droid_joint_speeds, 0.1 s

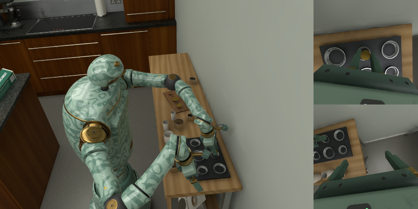R joints 80 62 -55 117 114 -115 -103, 502 -297 184, 38 7 -92, 18 -98 0, 110. L joints 100 -2 -107 62 -119 77 37, 610 -44 54, 34 -5 -94, -17 -99 0, 28. Torso joints 310. Base. Camera 453 -898 1028, -12 78 -62, 99 10 -6

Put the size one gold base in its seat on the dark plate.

[-0.01, 0.01, 0.01, 0.00, 0.00, 0.01, -0.01, 0.00, -0.01, -0.03, -0.01, -0.02, -0.01, -0.01, 0.01, 1.00, 0.000, 0.000, 0.000, 0.00]
